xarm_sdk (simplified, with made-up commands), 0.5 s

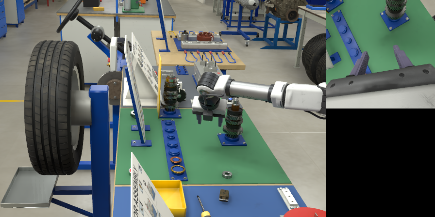R 741 -38 148, -18 -55 -81, -95 30 0, 62. Base. Camera 1024 1284 748, -8 -92 -38, -100 7 4
arm.set_servo_cartesian([740.6, -38.0, 147.7, 180.0, -35.5, -107.5])
arm.set_gripper_position(478)
base.move(0.0, 0.0, 0.0)

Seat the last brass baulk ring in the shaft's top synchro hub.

arm.set_servo_cartesian([825.4, 41.2, 107.9, 179.9, -35.3, -96.9])
